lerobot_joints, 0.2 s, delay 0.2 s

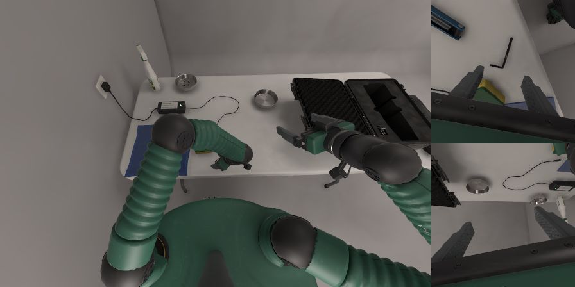R joints 125 79 137 144 114 -59 18, 375 -304 1144, 78 10 -62, -22 97 -12, 110. L joints -26 55 31 103 -70 55 -34, 419 -60 796, 31 30 -90, -69 72 0, 69. Torso joints 616. Base. Head -6 61. Camera 96 -11 1585, 47 -5 -88, -11 -99 0
{"right_j1.pos": 124.6, "right_j2.pos": 79.2, "right_j3.pos": 137.5, "right_j4.pos": 144.5, "right_j5.pos": 114.4, "right_j6.pos": -58.5, "right_j7.pos": 18.3, "right_grip.pos": 100, "left_j1.pos": -25.7, "left_j2.pos": 54.7, "left_j3.pos": 31.2, "left_j4.pos": 103.3, "left_j5.pos": -70.2, "left_j6.pos": 54.6, "left_j7.pos": -33.6, "left_grip.pos": 63, "t1.pos": 616.3, "forward.pos": 0.0, "left.pos": 0.0, "turn_left.pos": 0.0, "pan.pos": -6.3, "tilt.pos": 61.5}

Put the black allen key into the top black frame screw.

{"right_j1.pos": 124.6, "right_j2.pos": 79.2, "right_j3.pos": 137.4, "right_j4.pos": 144.5, "right_j5.pos": 114.4, "right_j6.pos": -58.5, "right_j7.pos": 18.3, "right_grip.pos": 100, "left_j1.pos": -25.7, "left_j2.pos": 56.6, "left_j3.pos": 29.3, "left_j4.pos": 103.1, "left_j5.pos": -72.6, "left_j6.pos": 52.6, "left_j7.pos": -32.7, "left_grip.pos": 18, "t1.pos": 616.3, "forward.pos": 0.0, "left.pos": 0.0, "turn_left.pos": 0.0, "pan.pos": -6.3, "tilt.pos": 61.5}
